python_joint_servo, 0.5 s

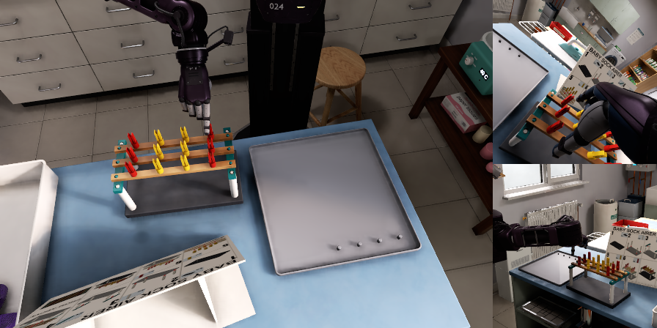R joints 114 63 -114 133 58 -62 71, 456 -168 226, 7 3 -100, 98 16 7, 55, tips 12 -7 104, 13 86 105, 5 37 62, -8 34 55, -18 33 50. Torso joints 728. Base. Camera 943 -17 809, -53 -7 -84, -9 100 -3
arm.servo_j([1.989, 1.102, -1.990, 2.319, 1.006, -1.079, 1.236])
arm.gripper.move(0.055)
arm.move_thumb(0.012, -0.007, 0.104)
arm.move_index(0.013, 0.086, 0.105)
arm.move_middle(0.005, 0.037, 0.062)
arm.move_ring(-0.008, 0.034, 0.055)
arm.move_little(-0.018, 0.033, 0.050)
torso.move(0.728)
base.move(0.000, 0.000, 0.000)

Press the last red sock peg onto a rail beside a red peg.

arm.servo_j([2.092, 1.095, -1.979, 2.299, 1.137, -1.103, 1.177])
arm.gripper.move(0.059)
arm.move_thumb(0.012, -0.010, 0.104)
arm.move_index(0.013, 0.089, 0.104)
arm.move_middle(0.005, 0.036, 0.062)
arm.move_ring(-0.008, 0.033, 0.055)
base.move(0.000, 0.000, -0.001)
